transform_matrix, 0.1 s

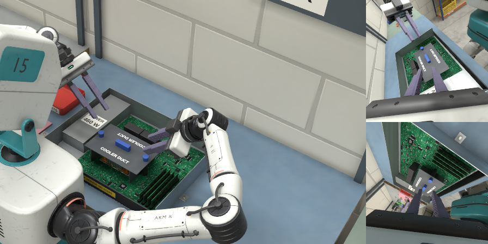R 418 -130 139, -2 71 -70, -91 -30 -28, 32. L 432 76 141, 2 -71 -70, -92 26 -29, 32. Base. Camera -529 -819 1265, 64 40 -66, 58 -81 7
right matrix: 0.410 -0.912 -0.020 0.418 -0.636 -0.301 0.711 -0.130 -0.654 -0.278 -0.703 0.139; gripper: 0.032
left matrix: -0.390 -0.921 0.022 0.432 -0.651 0.259 -0.713 0.076 0.651 -0.293 -0.701 0.141; gripper: 0.032
base: 0.000 0.000 0.000

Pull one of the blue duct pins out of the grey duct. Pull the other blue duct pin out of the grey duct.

right matrix: 0.262 -0.965 -0.025 0.420 -0.592 -0.182 0.785 -0.125 -0.762 -0.191 -0.619 0.130
left matrix: -0.241 -0.970 0.023 0.427 -0.599 0.130 -0.790 0.071 0.763 -0.204 -0.613 0.131
